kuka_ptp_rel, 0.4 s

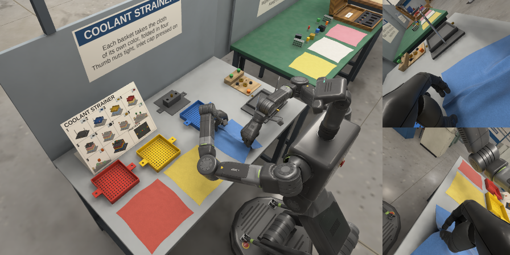R joints 75 35 -78 126 79 -62 -1, 306 8 53, 0 0 -100, 0 100 0, 0, tips 15 41 122, 16 55 124, 7 45 63, -10 43 56, -22 41 51. L joints 69 19 -62 78 87 -74 -42, 511 -5 25, 0 0 -100, 0 100 0, 45, tips 15 -17 124, 24 -77 126, 6 -76 125, -10 -40 66, -22 -39 60. Torso joints 271. Base. Camera -73 859 1188, 45 -48 -75, -73 -68 0

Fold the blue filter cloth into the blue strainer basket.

L: PTP_REL {A1 -0.95, A2 -0.05, A3 -0.22, A4 -0.44, A5 -0.45, A6 0.75, A7 -0.80}
L: GRIP(45.1)
